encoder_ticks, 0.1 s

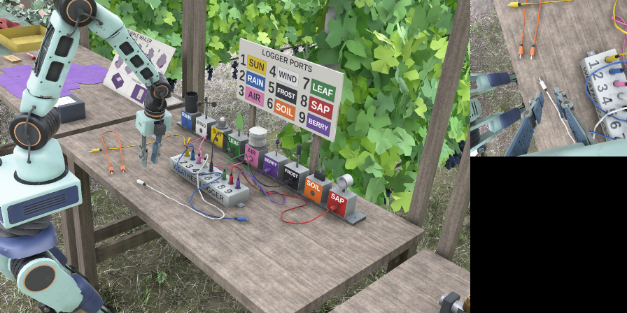R joints 45 17 34 130 6 38 -103, 379 -20 105, 1 23 -97, 100 -5 0, 28. Torso joints 367. Base. Camera -453 -1362 922, 60 66 -45, 76 -65 5
2558,2244,2439,3524,2113,2481,876,28,367,0,0,2048

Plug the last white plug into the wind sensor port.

2598,2304,2462,3504,2107,2511,741,28,367,0,0,2048
